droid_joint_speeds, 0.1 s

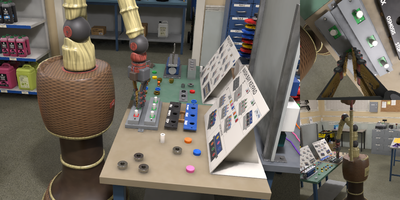R joints 18 0 42 118 0 20 94, 378 -112 883, 1 0 -100, 93 -37 1, 11. Torso joints 243. Base. Camera 736 -1305 1498, -22 87 -43, 97 26 2

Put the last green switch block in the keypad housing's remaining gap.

[0.00, 0.00, 0.00, 0.00, -0.01, 0.01, 0.01, 0.77, 0.000, 0.000, 0.000, 0.00]
